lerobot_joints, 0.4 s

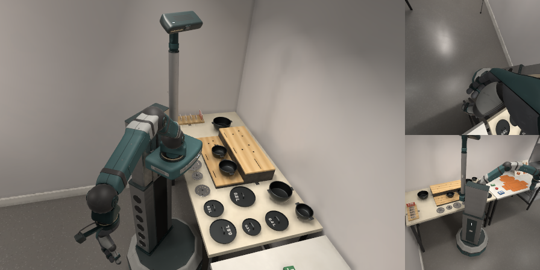R joints 72 38 64 78 123, 268 -585 389, 58 -15 -80, -77 22 -60, 22, tips 16 29 124, 24 65 126, 6 66 125. Torso joints 753. Base. Camera 660 -831 1151, -38 73 -57, 86 50 7
{"j1.pos": 72.2, "j2.pos": 37.8, "j3.pos": 64.4, "j4.pos": 78.5, "j5.pos": 123.1, "grip.pos": 23, "thumb_x.pos": 15.5, "thumb_y.pos": 28.7, "thumb_z.pos": 124.1, "index_x.pos": 23.6, "index_y.pos": 65.2, "index_z.pos": 125.5, "middle_x.pos": 6.1, "middle_y.pos": 65.8, "middle_z.pos": 125.1, "t1.pos": 753.3, "forward.pos": 0.0, "left.pos": 0.0, "turn_left.pos": 0.0}

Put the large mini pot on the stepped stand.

{"j1.pos": 72.1, "j2.pos": 37.8, "j3.pos": 64.3, "j4.pos": 78.5, "j5.pos": 123.2, "grip.pos": 23, "thumb_x.pos": 15.4, "thumb_y.pos": 28.2, "thumb_z.pos": 124.1, "index_x.pos": 23.7, "index_y.pos": 65.5, "index_z.pos": 125.7, "middle_x.pos": 6.1, "middle_y.pos": 66.2, "middle_z.pos": 125.3, "t1.pos": 753.3, "forward.pos": 0.2, "left.pos": 0.1, "turn_left.pos": 9.2}
